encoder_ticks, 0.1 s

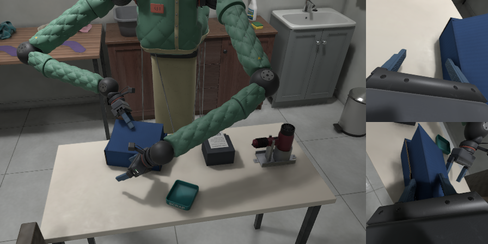R joints 34 57 -68 130 -157 38 -18, 596 -100 122, 55 60 -58, 76 -7 65, 57. L joints 63 25 -88 78 -63 50 -73, 791 -95 58, -20 -74 -64, -97 25 1, 101. Torso joints 809. Base. Camera 1678 204 964, -80 -7 -60, -9 100 0
2430,2692,1272,3525,258,2482,1842,57,2768,2334,1045,2939,1330,2616,1220,101,809,0,0,2048

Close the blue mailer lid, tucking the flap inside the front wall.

2446,2693,1263,3524,297,2490,1836,56,2768,2334,1045,2941,1329,2614,1221,101,809,0,0,2048
